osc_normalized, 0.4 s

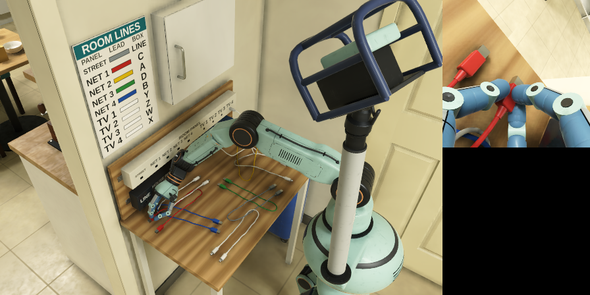R 610 313 44, 7 76 -64, 92 20 34, 7, tips 0 -16 146, 4 2 144, -12 8 146. Base. Camera -186 913 1200, 46 -61 -64, -80 -60 -1

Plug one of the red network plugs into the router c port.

[0.000, -0.040, 0.032, 0.001, 0.000, -0.014, 1.00, 0.000, 0.007, -0.006, 0.000, 0.000, 0.000, 0.008, -0.004, -0.007, 0.000, 0.000, 0.000]
